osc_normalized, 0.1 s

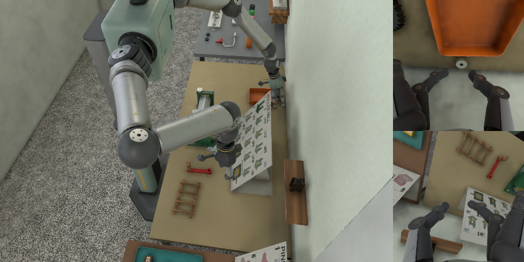R 392 -369 327, 0 0 -100, -46 89 0, 36, tips 0 -28 145, 23 102 129, 0 26 147, -23 102 129. L 648 322 57, 35 -2 -94, 3 100 -1, 39, tips 0 29 145, 23 -102 129, 0 -27 147, -23 -102 129. Base. Camera 423 -937 1277, -13 61 -78, 99 16 -5

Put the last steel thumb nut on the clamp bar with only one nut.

[0.000, 0.000, 0.000, 0.000, 0.000, 0.000, 0.43, 0.000, 0.000, 0.000, 0.000, 0.000, 0.000, 0.000, 0.000, 0.000, 0.000, 0.000, 0.000, 0.001, -0.002, -0.003, 0.000, 0.000, 0.000, 0.39, 0.000, 0.000, 0.000, 0.000, 0.000, 0.000, 0.000, 0.000, 0.000, 0.000, 0.000, 0.000, 0.000, 0.000, 0.000]
